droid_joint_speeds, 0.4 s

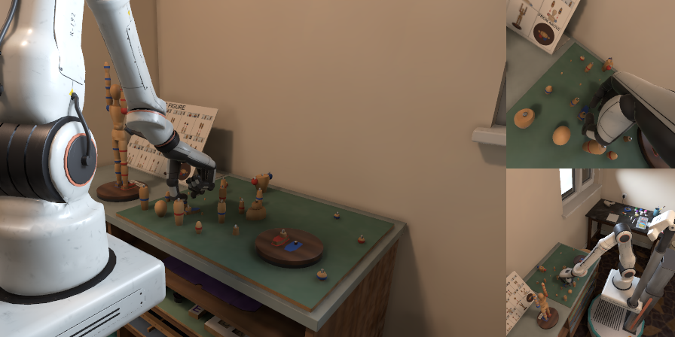R joints -29 11 137 -96 24 114, 507 174 51, 0 0 -100, 99 -12 0, 2, tips 24 49 155, 25 85 156, 9 61 105, -14 57 94, -30 55 84. Torso joints 461. Base. Camera -158 -517 435, 78 56 -29, 59 -81 4

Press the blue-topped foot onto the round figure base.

[0.00, 0.14, 0.00, -0.42, 0.01, 0.44, 0.99, 0.000, 0.000, 0.000, 0.000, 0.000, 0.000, 0.000, 0.000, 0.000, 0.000, 0.000, 0.000, 0.000, 0.000, 0.000, 0.000, 0.000, 0.000, 0.000]
